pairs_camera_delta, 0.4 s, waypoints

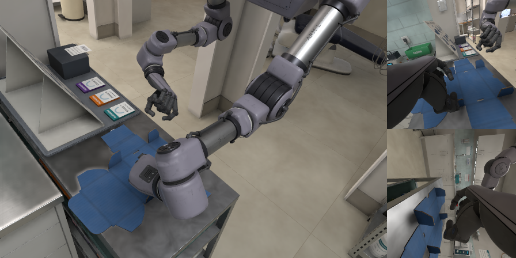R -115 -33 897, -34 93 -16, 89 26 -39, 13, tips 16 26 108, 23 66 110, 5 43 74, -11 40 66, -27 38 59. L -97 119 727, -4 36 93, 79 58 -19, 17, tips 15 -25 111, 23 -70 114, 5 -43 77, -11 -40 66, -27 -38 59. Base. Camera 697, 15 -72 -68

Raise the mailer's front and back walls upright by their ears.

R: thumb thumb_x=+0 thumb_y=+0 thumb_z=+0 index index_x=+0 index_y=+0 index_z=-1 middle middle_x=+0 middle_y=+0 middle_z=+0 ring ring_x=+0 ring_y=+0 ring_z=+0 little little_x=+0 little_y=+0 little_z=+1 | L: grip=+79 thumb thumb_x=+0 thumb_y=+36 thumb_z=+13 index index_x=+4 index_y=-36 index_z=+11 middle middle_x=+0 middle_y=-57 middle_z=+49 ring ring_x=+0 ring_y=+0 ring_z=+0 little little_x=+0 little_y=+0 little_z=+0 | base forward=+0 left=+0 turn_left=+0.0
